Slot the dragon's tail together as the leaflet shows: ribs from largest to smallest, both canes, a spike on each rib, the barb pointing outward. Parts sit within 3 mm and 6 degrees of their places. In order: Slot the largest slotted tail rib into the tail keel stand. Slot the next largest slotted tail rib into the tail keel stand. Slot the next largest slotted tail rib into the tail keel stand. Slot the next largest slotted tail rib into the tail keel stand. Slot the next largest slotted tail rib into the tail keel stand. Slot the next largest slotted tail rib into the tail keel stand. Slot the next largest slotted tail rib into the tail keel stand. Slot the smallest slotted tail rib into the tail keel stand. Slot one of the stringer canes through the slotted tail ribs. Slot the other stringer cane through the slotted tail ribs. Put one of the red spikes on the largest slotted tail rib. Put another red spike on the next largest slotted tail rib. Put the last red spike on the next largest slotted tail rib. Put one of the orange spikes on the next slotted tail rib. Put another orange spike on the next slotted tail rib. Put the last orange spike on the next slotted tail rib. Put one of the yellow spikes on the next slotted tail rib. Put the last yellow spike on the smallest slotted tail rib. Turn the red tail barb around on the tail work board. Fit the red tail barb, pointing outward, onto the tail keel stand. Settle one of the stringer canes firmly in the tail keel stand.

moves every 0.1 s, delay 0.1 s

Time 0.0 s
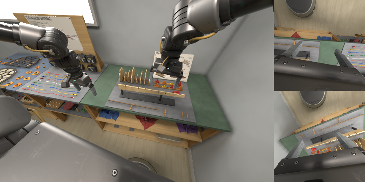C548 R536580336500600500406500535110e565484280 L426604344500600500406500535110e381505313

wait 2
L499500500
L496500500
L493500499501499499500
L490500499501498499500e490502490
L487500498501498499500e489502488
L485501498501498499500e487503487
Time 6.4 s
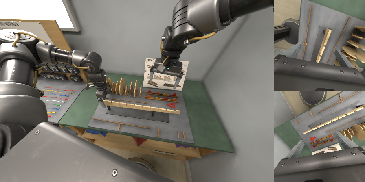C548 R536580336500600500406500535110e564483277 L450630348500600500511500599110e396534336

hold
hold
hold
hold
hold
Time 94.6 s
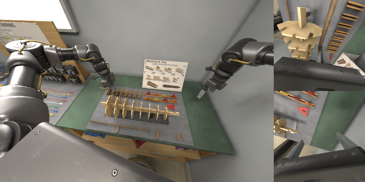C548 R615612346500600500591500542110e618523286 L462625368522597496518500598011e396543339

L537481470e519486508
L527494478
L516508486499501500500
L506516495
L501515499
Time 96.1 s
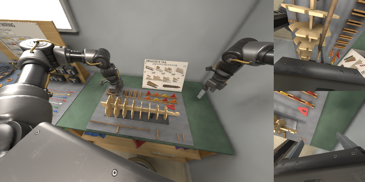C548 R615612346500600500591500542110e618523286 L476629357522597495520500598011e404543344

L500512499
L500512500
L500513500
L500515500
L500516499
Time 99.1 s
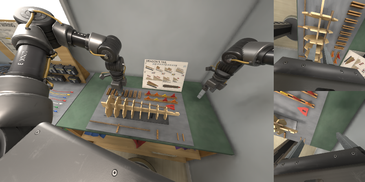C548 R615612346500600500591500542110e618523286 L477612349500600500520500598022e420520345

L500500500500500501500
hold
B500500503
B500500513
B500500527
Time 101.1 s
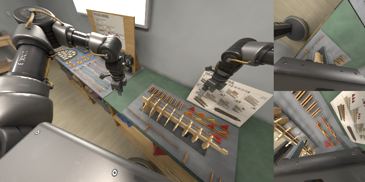C548 R615612346500600500591500542110e618523286 L477612349500600500520500598022e421520345

hold
hold
R499498500 L499499500
R499494500 L500495500
R498490498501499500460 L500490498500500500540
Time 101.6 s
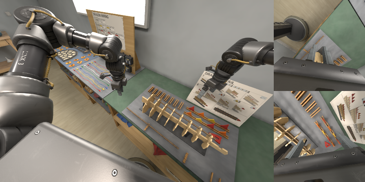C548 R615611346500600500591500542110e619523286 L477612349500600500520500598022e421520345

R486492493503497500460 L497485489500500500540
R471497486504496500460 L493482478500500500540
R458504480504495501460 L490483470500500500540
R452508476504494501460 L489486468500500499540
R450511476505494501460 L491490474500500499540
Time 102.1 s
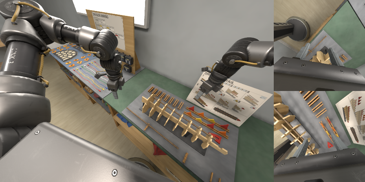C548 R603610341500600505588498547071e622520282 L474605341500600501519500598072e417516342

R449513476505494501460 L494494483499500500531
R450513477505494501472
R450513477504494500500
R450512477505494500500e486502512 L500500500
R449512476505494500500e481502515
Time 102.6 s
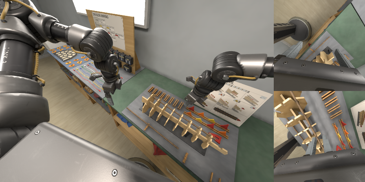C548 R578616329499599514583493556022e622522283 L472602335500600500519500598110e414514340

R450512475505495500500e476504518
R450514476504494500500e472506521
R452517477505494500500
R453522478505493500500
R457529480506493500500
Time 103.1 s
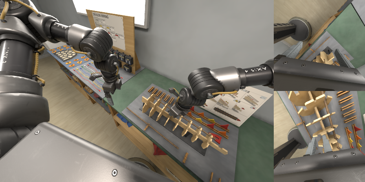C548 R554623318497597522577488563022e609524292 L472602335500600500519500598110e414514340

R461536483506493500500
R471544486506493499500
R481549491506494499500e472544515
R490553496506494499500
R496555499506494499500
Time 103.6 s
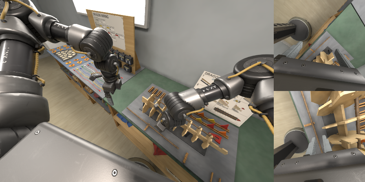C548 R539644311496595532569480569022e592541303 L472602335500600500519500598110e415514340

R500552500505495499500
R502546501504496499500
R502534501503497499500
R501522500
R500511500
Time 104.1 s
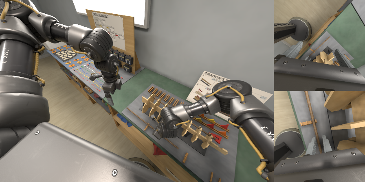C548 R538666311495593537563474573022e590564303 L472602335500600500519500598110e414514340

R500504500
hold
hold
R500503500500500501500
R500507499e508511496
R501512499e512521492
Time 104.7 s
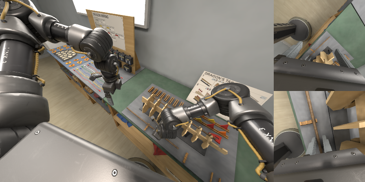C548 R538668311495592538563474573022e591567302 L472602335500600500519500598110e414514340

R501515499
R501514500
R500511500
hold
hold
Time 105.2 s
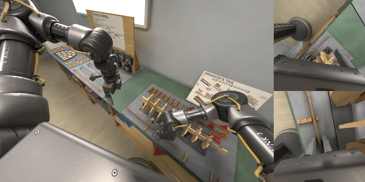C548 R538674311494592538563474573022e594575299 L472602335500600500519500598110e414514340

R500500499
R500500499500500501478
hold
hold
hold
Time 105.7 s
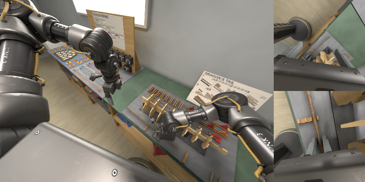C548 R538675311494592538564475573014e595576299 L472602335500600500519500598110e414514340

R500499500
R500494500
R499488500
R495479499
R491472498
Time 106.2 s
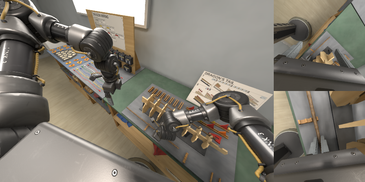C548 R538673311493592538564475573011e595574299 L472602335500600500519500598110e414514340

R491462499499499501500
R495456499497499502500
R503451498496499503500
R511450497495499503500
R522453496495499504500e536455489
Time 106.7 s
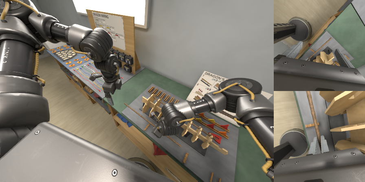C548 R536654310491593535563479574011e595559302 L472602335500600500519500598110e415514340

R532457496495498504500
R540462495495498504500
R544466495495499504500
R546469495495499504500
R546471494496499504500
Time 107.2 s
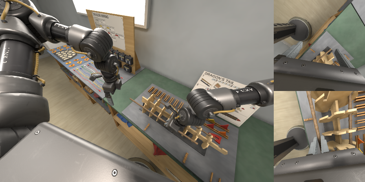C548 R551634308484595527563489577011e617541291 L472603335500600500519500598110e414514340

R546472494496499504500
R542476494496499504500e541484452
R530491496496499503500
R518506498497499502500
R507515500
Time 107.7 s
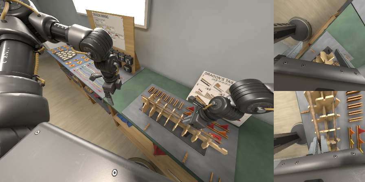C548 R572622305477595520561498579011e639533269 L472602335500600500519500598110e414514341

R502514501
R500509500
hold
hold
R499499499500500501500
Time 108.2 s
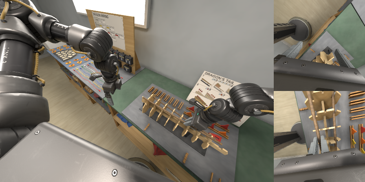C548 R574627305477596518561500579011e641538268 L472602335500600500519500598110e414514340

hold
R500500501
hold
hold
R500504499
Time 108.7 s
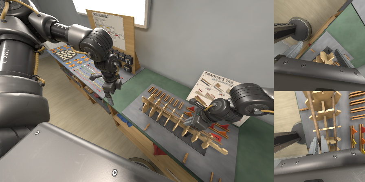C548 R574627305476595518561501579011e641538268 L472602335500600500519500598110e414514340

R500508499
R500511500
R500512500
R500512500
R500512499
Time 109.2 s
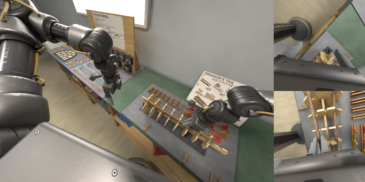C548 R574631305476595518561501579011e641541268 L472602335500600500519500598110e414514340

R500512500
R500514500
R500515500
R500516500
R500515500
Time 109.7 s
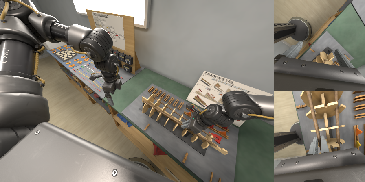C548 R574638305476595518561501579011e641546269 L472602335500600500519500598110e414514340

R500513500
hold
R500502499
hold
hold
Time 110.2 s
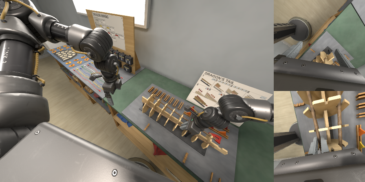C548 R574643305476595518561500579011e641551269 L472602335500600500519500598110e414514340

hold
R500501500500500500511
hold
hold
hold
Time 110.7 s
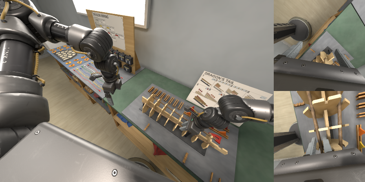C548 R574643305476595518561500579022e641551269 L472602335500600500519500598110e414514340

R500496500
R500490500
R500479500500501500500e498480501
R500466500499501499500
R507463507
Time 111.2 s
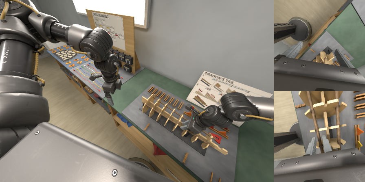C548 R574637305476595518562500579022e641547269 L472602335500600500519500598110e414514340

R520471520498501498500
R531488531498501497503
R537505537498501497500
R538517539498501498500
R539522540e494509509
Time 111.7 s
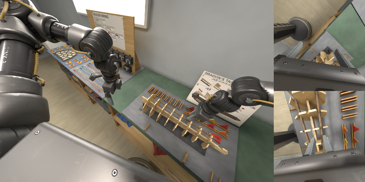C548 R586630317480597515563501578025e641538268 L472602335500600500519500598110e414514340

R538522539499501498500e492510512 Le501496499
R537521538e489511515
R537522538499501498500e487513518
R538522538499501498500e483514521
R538523539499501497500e478517525
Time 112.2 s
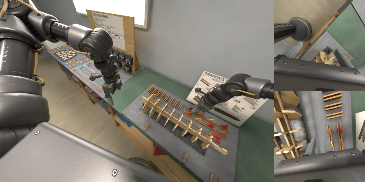C548 R605641336482598513564502577025e637544274 L472603335500600500519500598110e415513340

R537523539
R535524537500501497500
R530525531
R521524521500501498500
R511521511
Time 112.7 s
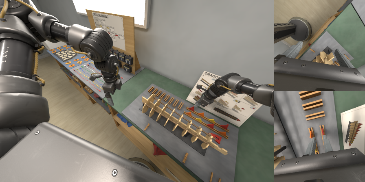C548 R621652353485598511565501576025e624555287 L472603335500600500519500598110e415513340

R503515504500500499500
hold
hold
hold
R500500500
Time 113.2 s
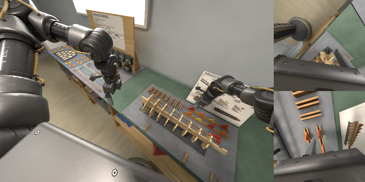C548 R623657355486598511565500576025e618561291 L472603335500600500519500598110e415513340

R500501500
R500507500
R500514499
R500523499
R499527499
R499525500
